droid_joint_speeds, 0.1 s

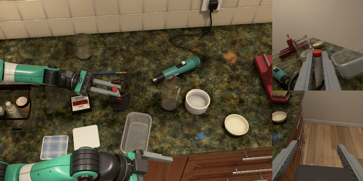R joints 0 13 100 0 -55 0, 535 -200 1111, 84 0 -54, 0 -100 0, 80. L joints 8 -10 76 -53 36 -149, 406 140 1039, 94 -34 0, -33 -90 -27, 16. Torso joints 555. Base. Camera 422 -465 1896, 5 57 -82, 100 -9 0

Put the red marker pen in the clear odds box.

[0.00, 0.00, 0.00, 0.00, 0.00, 0.00, 0.00, -0.02, -0.21, 0.97, -1.07, -0.35, 1.26, 0.99, 0.000, 0.000, 0.000, 0.00]
